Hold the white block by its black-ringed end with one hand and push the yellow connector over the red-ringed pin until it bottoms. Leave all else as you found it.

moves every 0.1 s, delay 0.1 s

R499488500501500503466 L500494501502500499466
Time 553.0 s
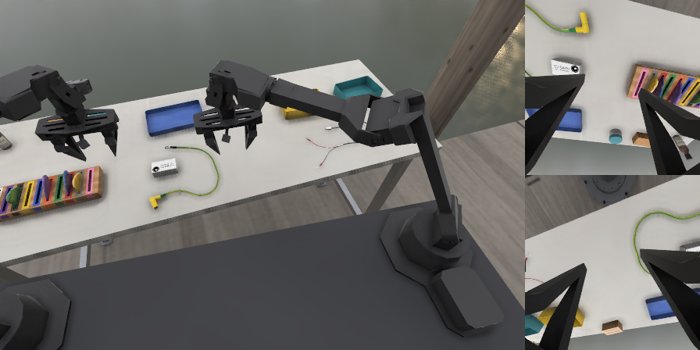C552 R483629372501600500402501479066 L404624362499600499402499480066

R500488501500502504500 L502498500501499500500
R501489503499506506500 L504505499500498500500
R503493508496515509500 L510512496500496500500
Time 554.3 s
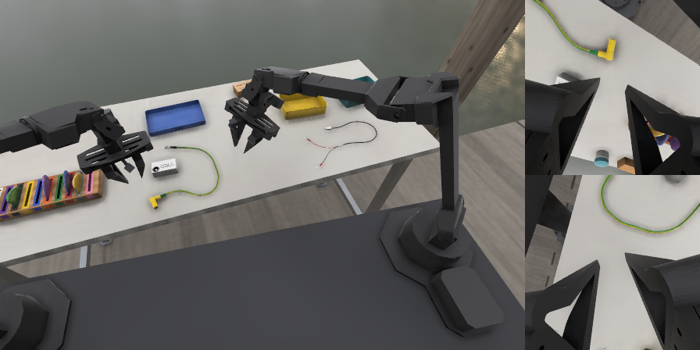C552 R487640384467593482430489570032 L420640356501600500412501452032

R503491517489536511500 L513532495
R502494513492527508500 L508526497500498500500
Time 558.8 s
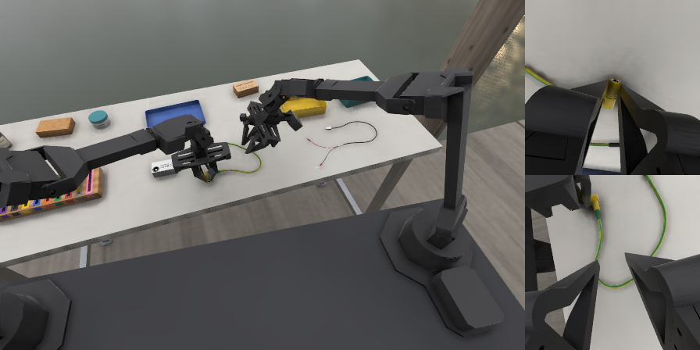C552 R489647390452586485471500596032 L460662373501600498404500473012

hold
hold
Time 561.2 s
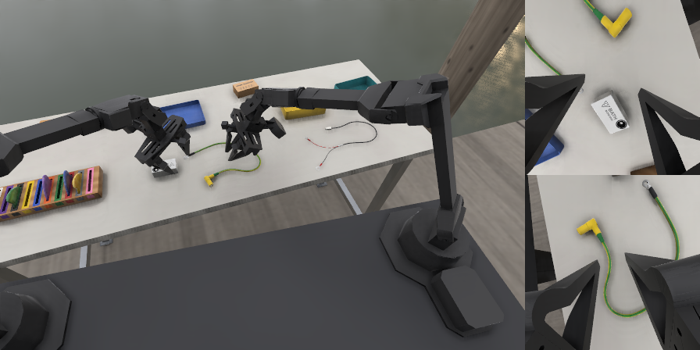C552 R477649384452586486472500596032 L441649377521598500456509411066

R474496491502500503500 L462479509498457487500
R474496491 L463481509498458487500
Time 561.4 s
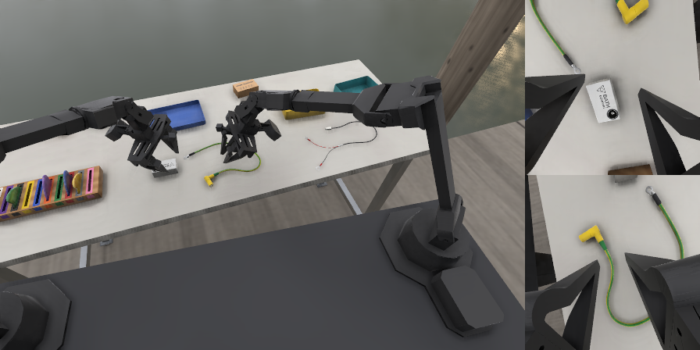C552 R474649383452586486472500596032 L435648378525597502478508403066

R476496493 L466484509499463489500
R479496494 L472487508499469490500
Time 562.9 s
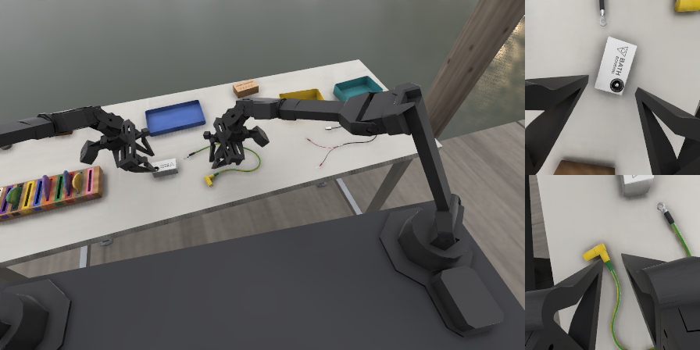C552 R466652379452586484467499594024 L422652380533594509527500404058

R494514489498481501500 L502521505
R495519494499489501500 L502520504
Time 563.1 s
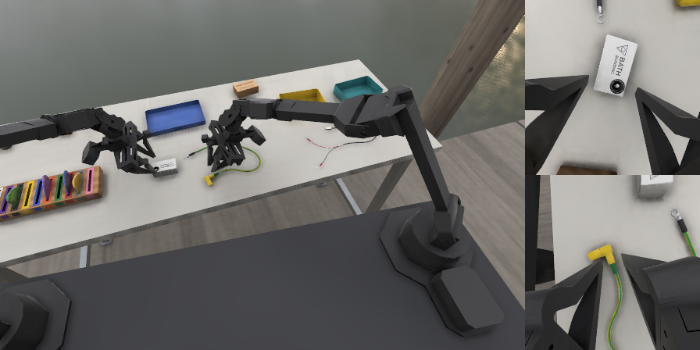C552 R465654376455586477455500589024 L423654380534594507524499403058

R496516498 L501515504
R497509500500498501500 L501511502501500500500
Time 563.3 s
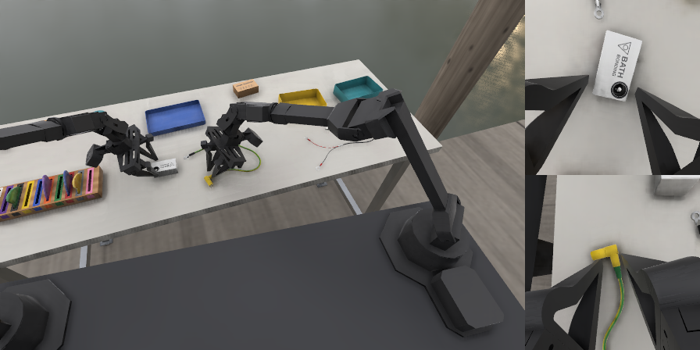C552 R465658375458586472447502585024 L423658380534594507523499403058

hold
R497497501
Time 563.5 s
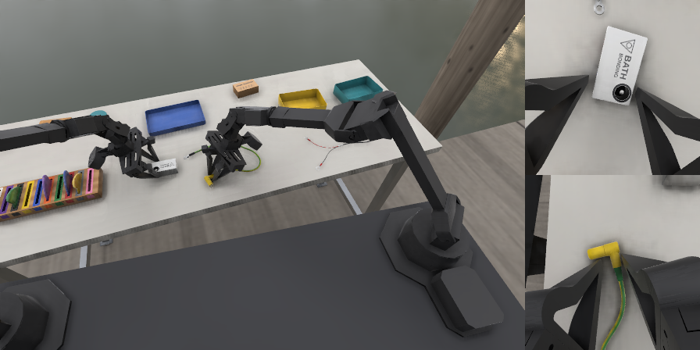C552 R465661374459586471446502584024 L423660381534594507523499403058

hold
hold
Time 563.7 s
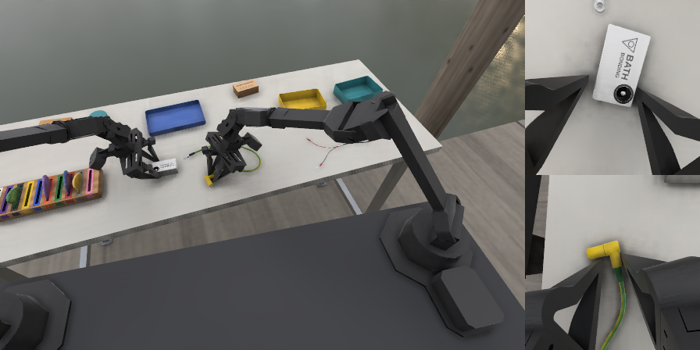C552 R465661374459586471446502584024 L423661381534594507523499403058

R497496501501500502476 L501499500500500500460
L501499500500500500460
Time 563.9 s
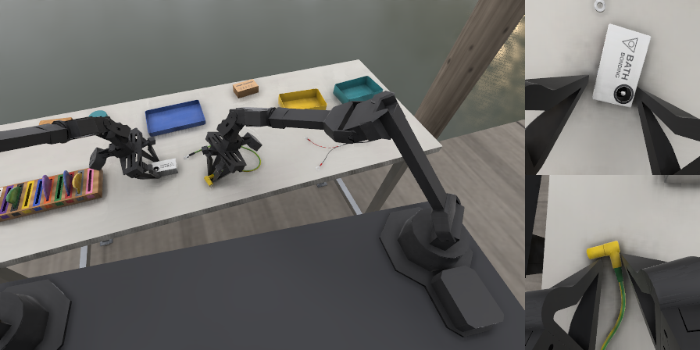C552 R465661374459586471446502584024 L423661381534594507523499403058

L501499500500500500460
L501499500500501500490
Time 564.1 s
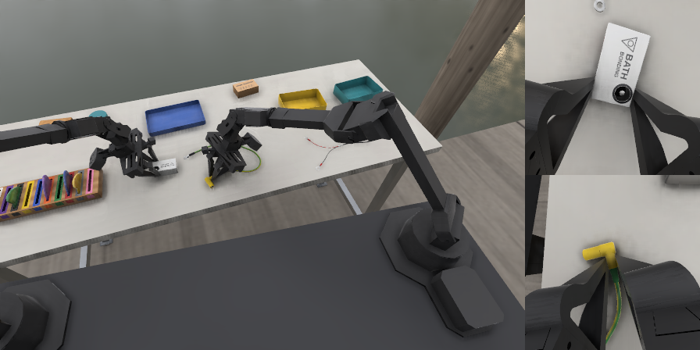C552 R465661375458586471446502584009 L423661381534594507523499403039

L501499500500501500490
L501499500501501500490
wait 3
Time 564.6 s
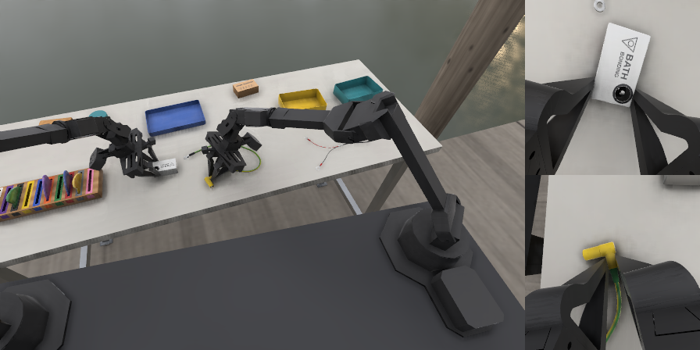C552 R465661375458586471446502584009 L423661381534594507523499403040

hold
R501485503501501502500 L504486502502500499500
R504473506502501504500 L510474503504500498500
R512462513502503506500 L525464500506500498500
R518452521503506509500 L542456497508501497500
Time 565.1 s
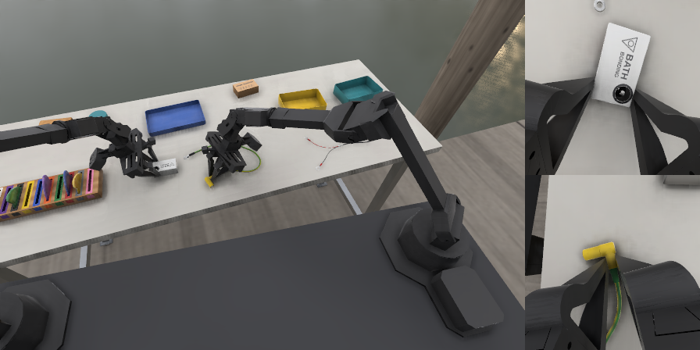C552 R465661375458586471446502584009 L423661380534594507524498403040

R517447531503512511500 L556459493507501497500
R511451536502516512500 L562470489
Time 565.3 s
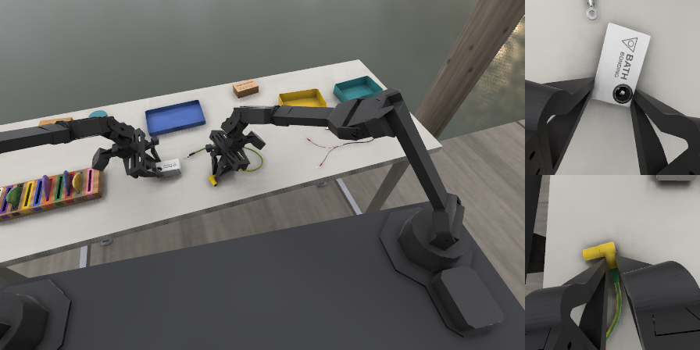C552 R469660376457586471447502585009 L427659379534594507524498403040

R502467537500519511500 L564484486504501498500
R492483535499520510500 L563494485503501498500
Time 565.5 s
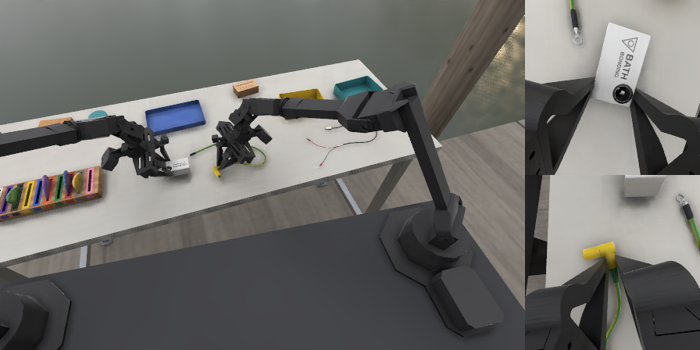C552 R471656380453585474451500587009 L434657378534594507524499403040

R484494527499517508500 L556502486
R480503517499513506500 L545508488
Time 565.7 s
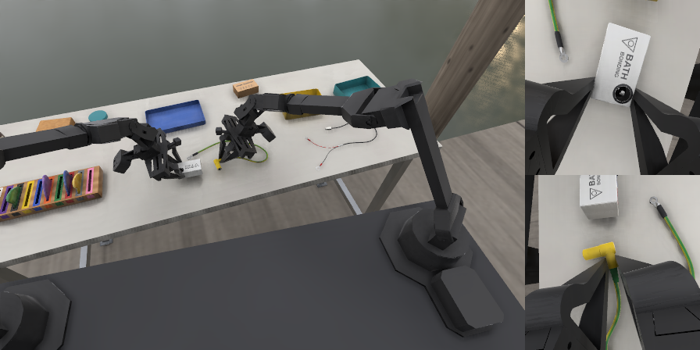C552 R471654386447582479463499593009 L445655374535593508524500403040

R480508508 L531509492501501499500
R482505503 L519508496
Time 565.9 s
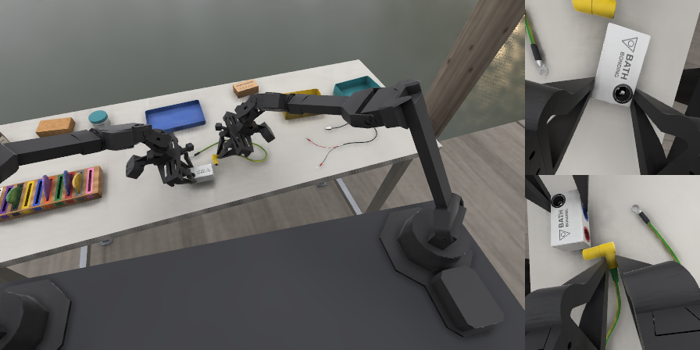C552 R469655389443580483470499596009 L452658371534594508523500403040

L510505500501500499500
hold
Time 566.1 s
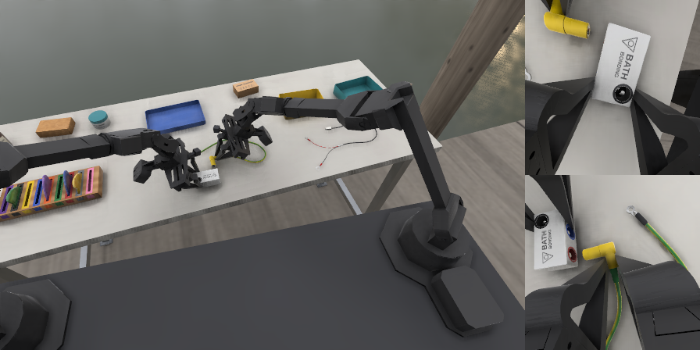C552 R467658390442580484473500596009 L455660369534594507523499403040

hold
hold
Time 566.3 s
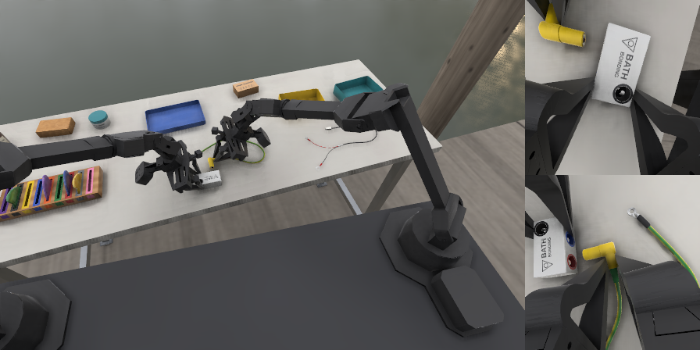C552 R466659390442580484473500596009 L456661369534594507523499403040

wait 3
R497485501501502505500
R500480500500504508500
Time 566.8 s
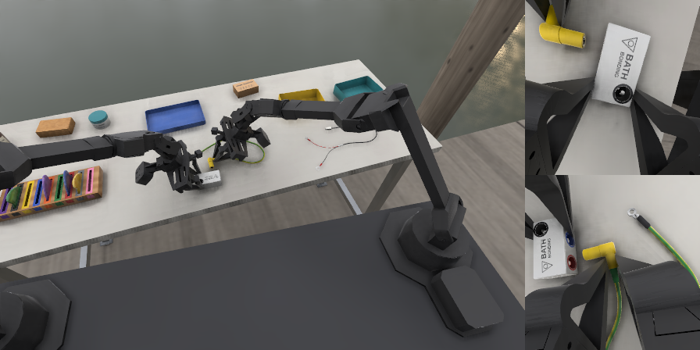C552 R466659390442580484473500596009 L456661370534594507523499403040

R503477498500504510500
R504469499500505511500
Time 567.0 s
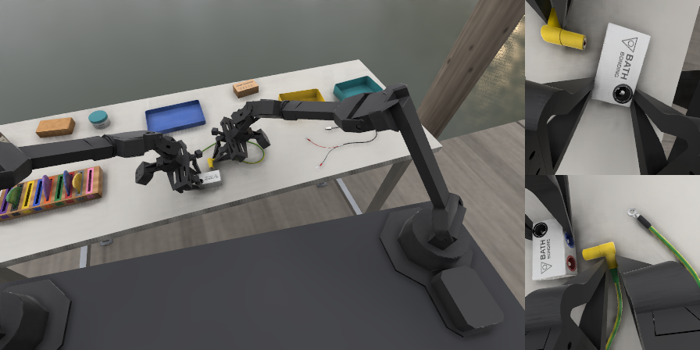C552 R466660389441579483474501597009 L456661370534594507523499403040

R502465500
R500468499502503508500
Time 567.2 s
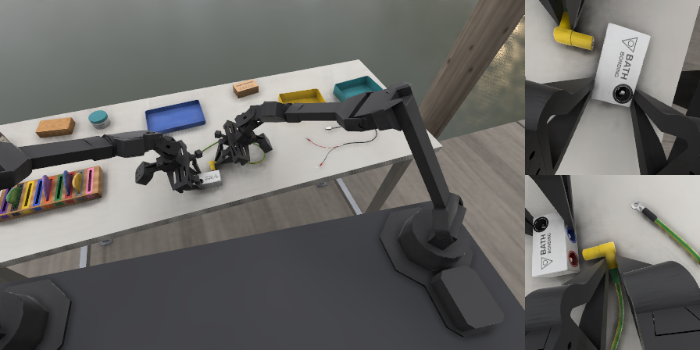C552 R467660388438577483476502597009 L456661370534594507523499403040

R497470498
R496471498
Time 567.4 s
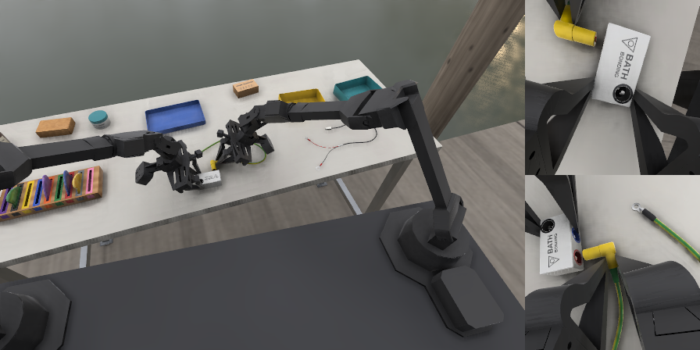C552 R468659388436575484477502597009 L456661370534594507523499403040

hold
hold
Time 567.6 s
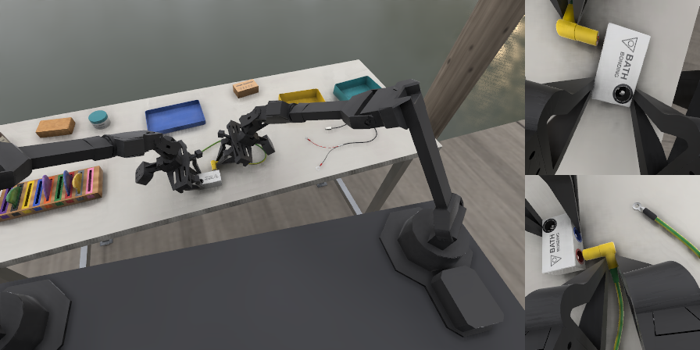C552 R468659387436575484478502598009 L456661370534594507523499403040

hold
hold
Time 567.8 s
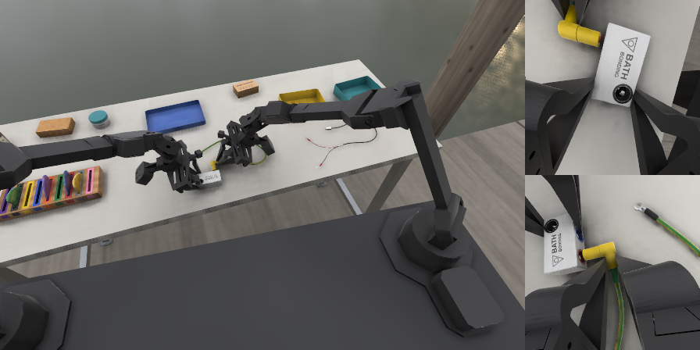C552 R468659387436575484478502598009 L456661370534594507523499403040

hold
R495476500
R495479499
R496478498
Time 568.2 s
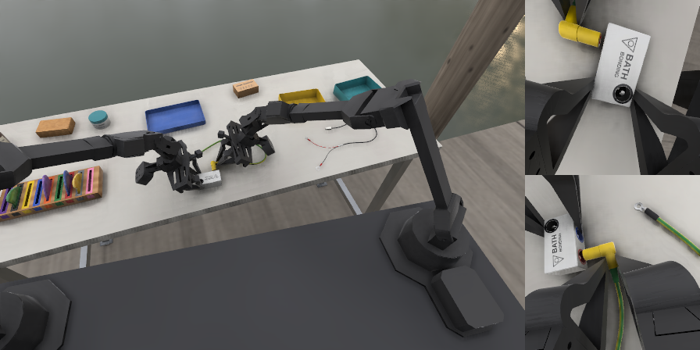C552 R468659387436575484478502598009 L456661370534594507523499403040

R496475498
hold
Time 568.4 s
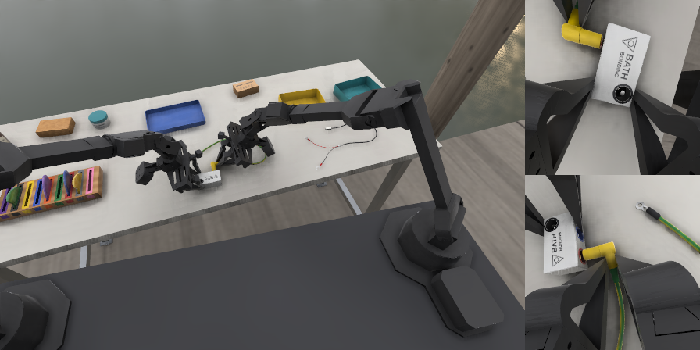C552 R468660386436575484478502598009 L456661370534594507523499403040

hold
hold
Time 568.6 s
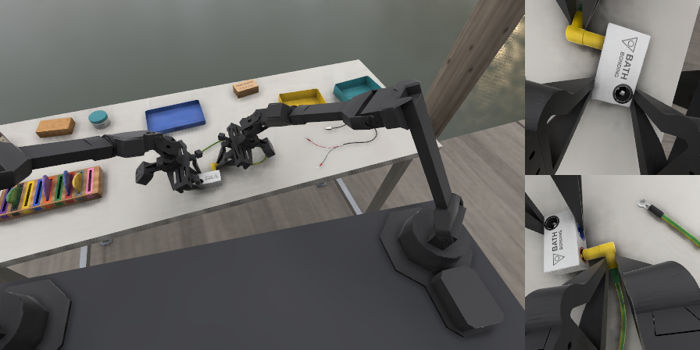C552 R468660386436575484478502598009 L456661370534594507523499403040

hold
R495472501
R495471500
R495471498
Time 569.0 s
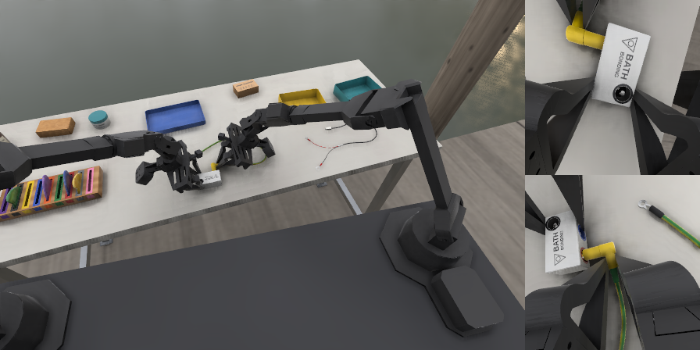C552 R468660385436575484478502598009 L456661370534594507523499403040

R495472497
R496472495
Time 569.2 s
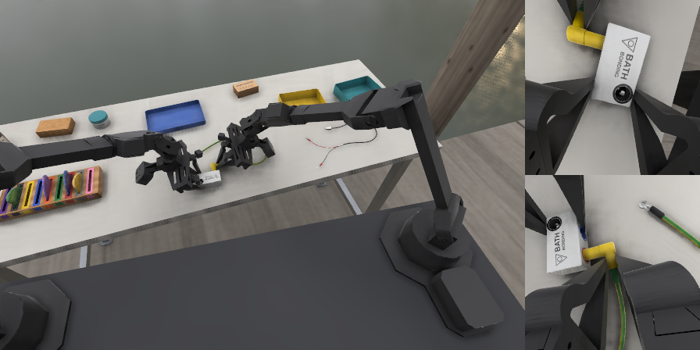C552 R468660385436575484478502598009 L456661370534594507523499403040

R496471495
R495471496
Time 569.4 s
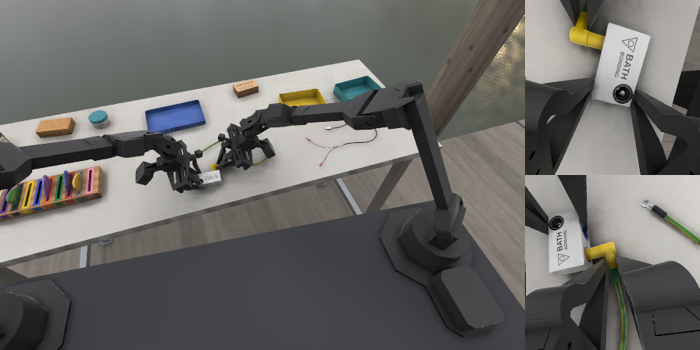C552 R469660384436575484478501598009 L456661370534594507523499403040

hold
L503496503
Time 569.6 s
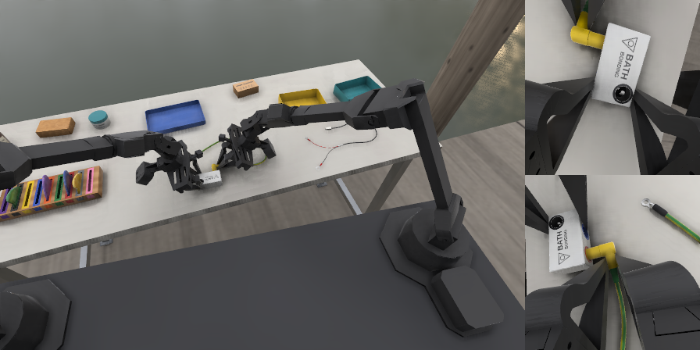C552 R469660384436575485478501598009 L456661369534594507523499403040

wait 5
R493472493503499505500 L501495506501498499500
R493473489502497505500 L499495508501497499500
R493474482502496504500 L497494512502495498500
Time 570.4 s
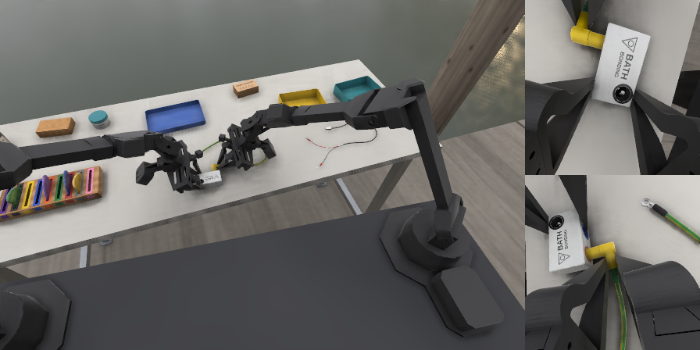C552 R469660384436575485479501598009 L456661369534594507523499403040

R492475477502495504500 L495493515502494498500
R491476471502493504500 L493492518502492498500
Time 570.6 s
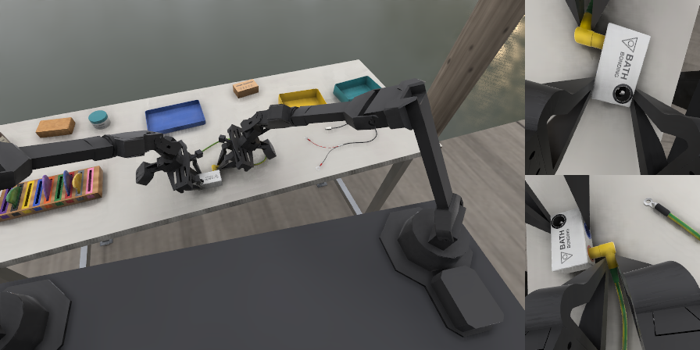C552 R469660383436575485478501598009 L456661369534594507523499403040

R490477466501492504500 L490491520503490498500
R489478461501490503500 L488490523503489498500
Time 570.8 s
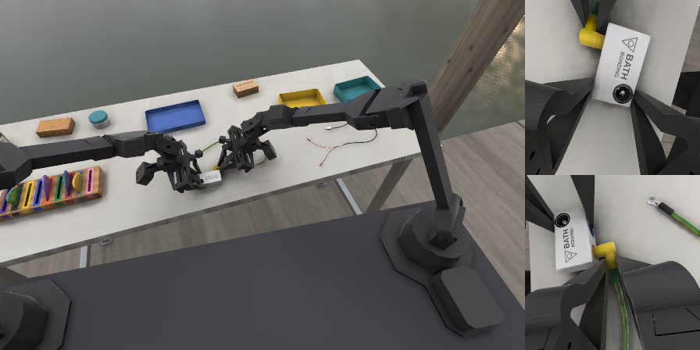C552 R469660382436575485478501598009 L456661370535594507524499403040

R489479457501490503500 L486490526503488498500
R488479455501489503500 L484489528504487498500
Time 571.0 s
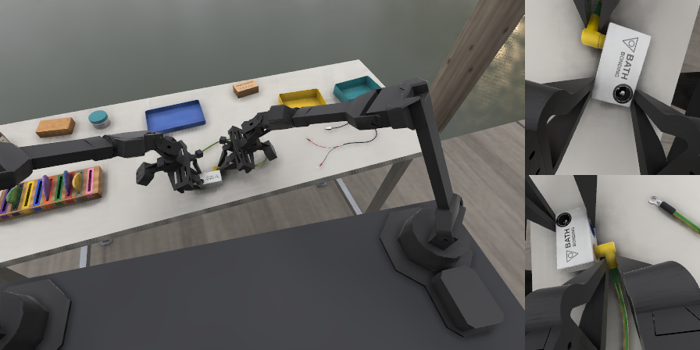C552 R470660382436575484478501597009 L457661369535594507524499403040

R487480456501489503500 L483489529504487498500
hold
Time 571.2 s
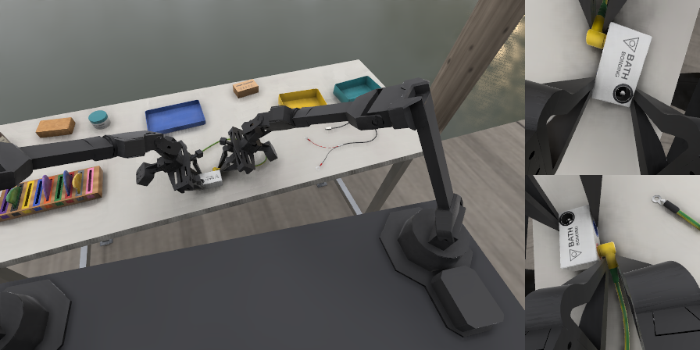C552 R470660381436575484477501597009 L457661369534594507525498403040

R485480457
hold
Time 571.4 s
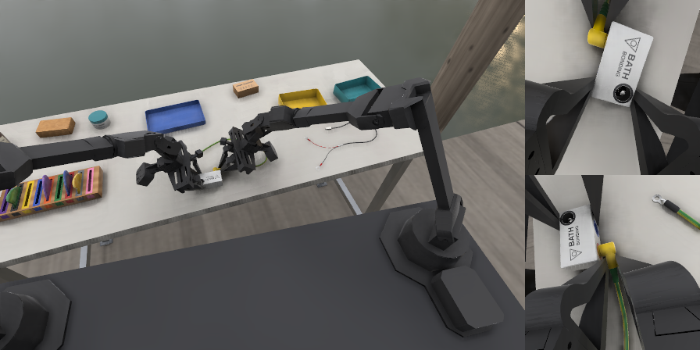C552 R470660381436575484477501597009 L457661369534594507526498403040

R485480459 L484489528504489498500
R487478470501492504500 L488490522503492498500
R488477482501496504500 L494492514503497499500
R490480494501500504500 L498494508502501499500
R492483505501503504500 L502495502502504499500
R493483510501504504500 L504496499502505499500
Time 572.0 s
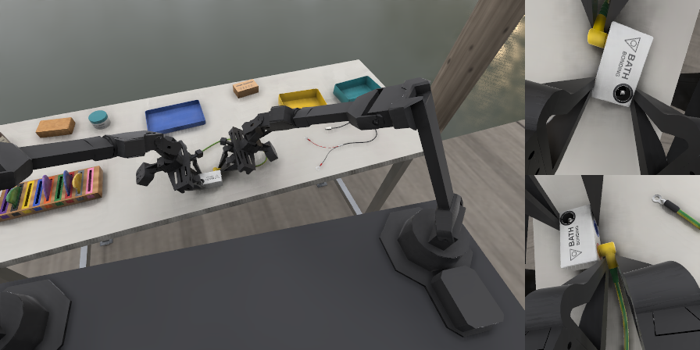C552 R470660381436575484478501597009 L456661369534594507525499403040

R494483513501505504500 L506497497501505499500
R495483513 L507497496
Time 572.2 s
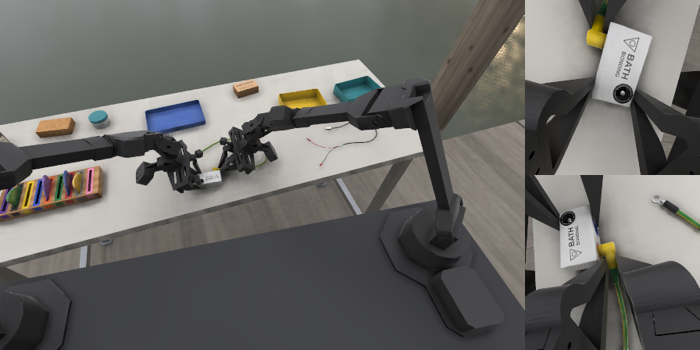C552 R470660381436575485478501598009 L456661370535594507523499403040

R495483512 L506497496
R494482508502502504500 L505496499501501499500
R493482503502501504500 L503495502501500499500
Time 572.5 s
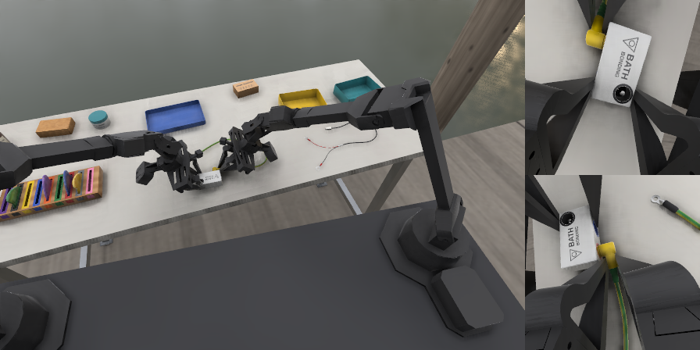C552 R470660381436575485479502598009 L456661370535594507522499403040

R493482502 L502495502
L502495502501499499500
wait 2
R494482502502500504510 L503489504502500498522
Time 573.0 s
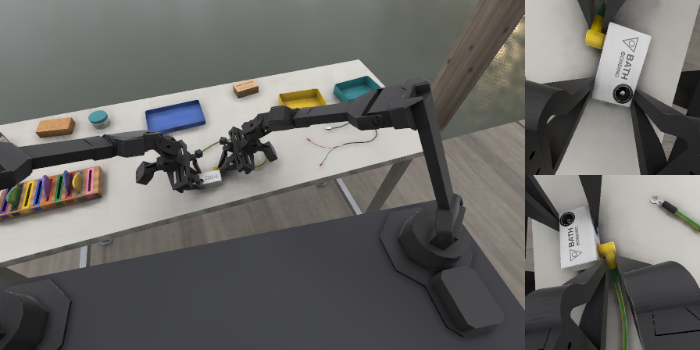C552 R470660381436575485479501598009 L456661370535594507523499403040

R494482503502500503508 L503483505504500498500
L502482507504500497500
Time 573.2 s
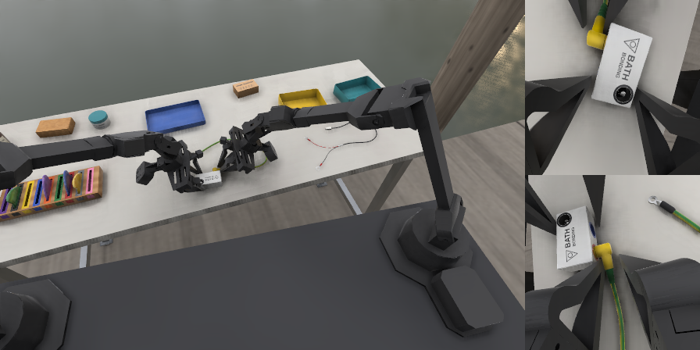C552 R470660382436575486479501598018 L457661369535594507522499402061

R494482501502500503500
hold
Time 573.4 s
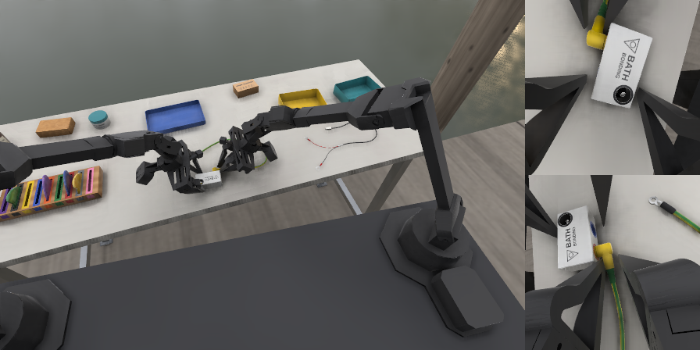C552 R470660382436575486479501598017 L456661370535594507522499402062

hold
hold
hold
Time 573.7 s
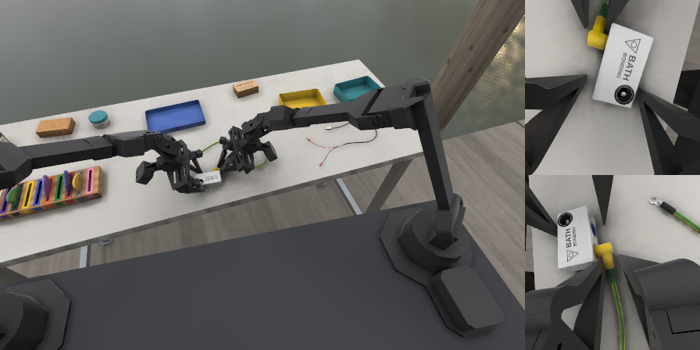C552 R470660381436575485479501598017 L456661370535593507522499402062

R497476502 L501476505
R499469503502501504500 L498469505
R503461505 L495461504
R508452507 L492453503505500497500
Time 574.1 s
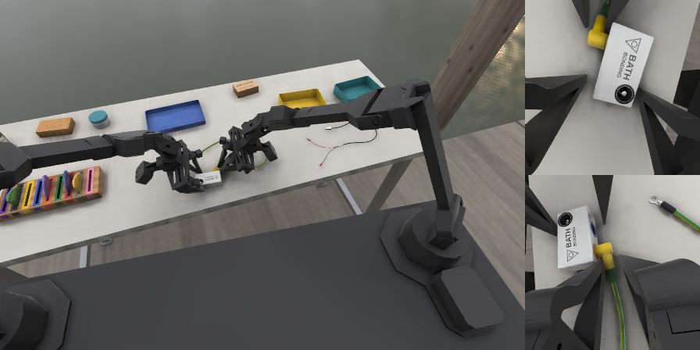C552 R470660381436576485479502598017 L456661370535594507522499402062

R515443510 L486445501
R521437511 L481440499
